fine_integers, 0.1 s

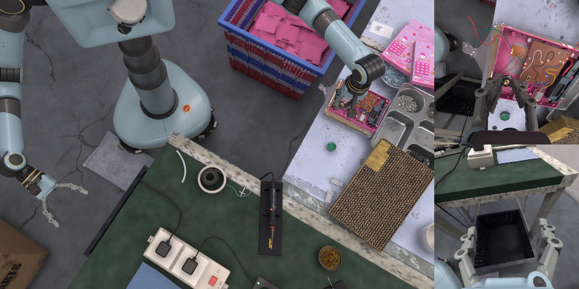R 545 -307 734, 68 54 -50, 60 -80 -3, 104. L 427 641 793, 1 4 -100, 52 86 4, 19. Camera 789 122 1848, -30 7 -95, 24 97 -1
54452,-30730,73409,-23328,-7595,-13382,10400,42696,64068,79263,8416,30227,616,1944

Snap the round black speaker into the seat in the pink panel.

54461,-30721,73411,-23325,-7594,-13387,10400,42724,64075,79867,8417,30225,606,2816
